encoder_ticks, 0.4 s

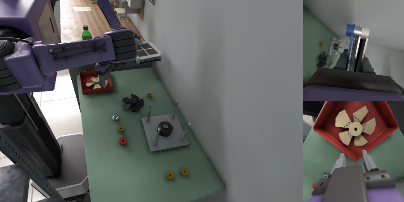R joints 95 -7 63 100 -70 -72 -24, 310 106 71, 1 0 -100, 51 86 1, 54. L joints 116 47 11 99 -133 77 -92, 529 209 203, 44 -90 -1, 1 -1 100, 36. Torso joints 810. Base. Camera 288 -655 696, 27 64 -71, 96 -27 13
3133,1972,2760,3183,1253,1226,1773,54,3368,2580,2169,3169,537,2928,1000,36,810,0,0,2048

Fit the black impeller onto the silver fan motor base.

3151,2154,2730,3216,1249,1241,1612,54,3369,2581,2169,3171,536,2930,1000,0,809,0,0,2048
